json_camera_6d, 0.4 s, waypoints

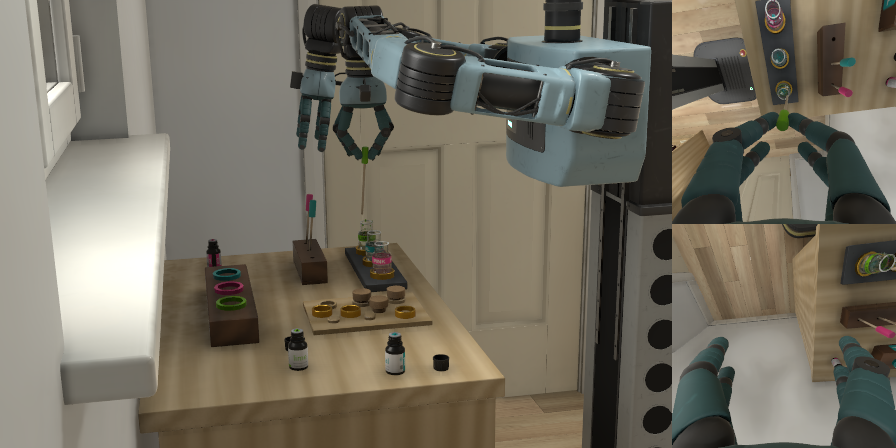R -49 -168 1839, -14 96 25, 7 26 -96, 112, tips 19 -66 131, 19 66 131, -19 66 131, -19 -66 131. L 51 -134 1699, 3 96 26, -100 3 -1, 6, tips 18 10 131, 19 -12 132, -19 -24 131, -19 24 131. Base. Camera 522, -3 -96 -26
{"right": {"position": [-0.049, -0.168, 1.839], "rotation": [0.988, 0.118, 0.100, 0.066, 0.260, -0.963], "gripper": 0.112, "thumb": [0.019, -0.066, 0.131], "index": [0.019, 0.066, 0.131], "middle": [-0.019, 0.066, 0.131], "ring": [-0.019, -0.066, 0.131]}, "left": {"position": [0.051, -0.134, 1.699], "rotation": [0.017, 0.263, -0.965, -0.999, 0.033, -0.009], "gripper": 0.006, "thumb": [0.018, 0.010, 0.131], "index": [0.019, -0.012, 0.132], "middle": [-0.019, -0.024, 0.131], "ring": [-0.019, 0.024, 0.131]}, "base": [0.000, 0.000, 0.000]}

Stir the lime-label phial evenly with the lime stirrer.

{"right": {"position": [-0.049, -0.168, 1.839], "rotation": [0.988, 0.118, 0.100, 0.066, 0.260, -0.963], "gripper": 0.112, "thumb": [0.019, -0.066, 0.131], "index": [0.019, 0.066, 0.131], "middle": [-0.019, 0.066, 0.131], "ring": [-0.019, -0.066, 0.131]}, "left": {"position": [0.051, -0.110, 1.707], "rotation": [0.019, 0.289, -0.957, -0.993, 0.113, 0.014], "gripper": 0.000, "thumb": [0.018, 0.000, 0.126], "index": [0.019, 0.005, 0.125], "middle": [-0.019, -0.024, 0.131], "ring": [-0.019, 0.024, 0.131]}, "base": [0.000, 0.000, 0.000]}
